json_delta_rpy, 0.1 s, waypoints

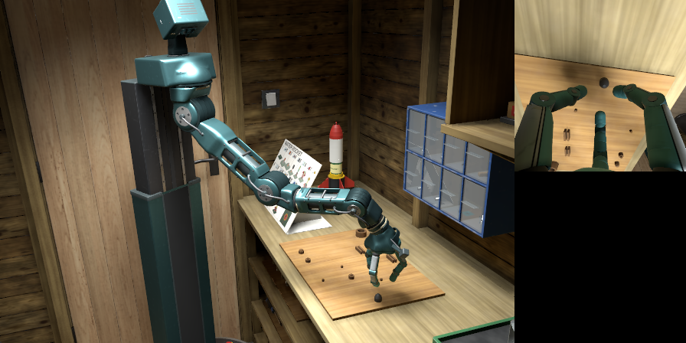R 652 164 884, -1 0 -100, -80 -60 1, 46, tips 0 -32 152, 27 15 153, -27 16 153. Base. Camera 1235 -919 1627, -66 68 -32, 73 68 -5

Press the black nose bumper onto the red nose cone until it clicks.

{"arm": {"position": {"x": 0.5, "y": -7.0, "z": -21.1}, "rotation": {"roll": 0.0, "pitch": -0.2, "yaw": -0.7}, "thumb": {"thumb_x": 0.0, "thumb_y": 0.7, "thumb_z": 0.5}, "index": {"index_x": 0.3, "index_y": 0.1, "index_z": 0.1}, "middle": {"middle_x": -0.1, "middle_y": 0.4, "middle_z": 0.1}}, "base": {"forward": -0.2, "left": 0.0, "turn_left": 0.0}}
